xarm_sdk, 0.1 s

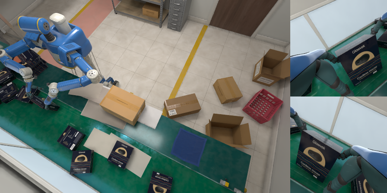R 510 70 926, -1 30 -95, 100 3 0, 96, tips 15 -12 123, 21 96 126, 4 106 125. L 511 259 928, 0 -31 -95, -100 3 -1, 96, tips 15 12 123, 22 -95 127, 4 -106 125. Base. Camera 512 1301 2130, -35 -25 -90, -50 87 -5
right.set_servo_cartesian([510.4, 69.7, 926.1, -179.8, -17.4, 91.7])
right.set_gripper_position(850)
right.move_thumb(15.1, -12.2, 123.0)
right.move_index(20.7, 96.0, 126.2)
right.move_middle(4.1, 106.3, 125.3)
left.set_servo_cartesian([511.0, 258.9, 928.2, -179.6, -17.9, -92.1])
left.set_gripper_position(850)
left.move_thumb(15.2, 12.2, 123.0)
left.move_index(21.8, -95.4, 127.3)
left.move_middle(4.1, -106.2, 125.3)
base.move(0.0, 0.0, 0.0)

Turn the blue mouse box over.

right.set_servo_cartesian([551.3, 74.1, 911.6, -179.9, -17.8, 93.0])
right.move_thumb(15.0, -12.0, 123.1)
right.move_index(25.7, 96.3, 126.9)
left.set_servo_cartesian([552.1, 255.4, 912.5, -179.6, -18.0, -93.1])
left.move_thumb(15.1, 11.9, 123.1)
left.move_index(25.8, -97.4, 126.3)
base.move(0.0, 0.1, 0.0)
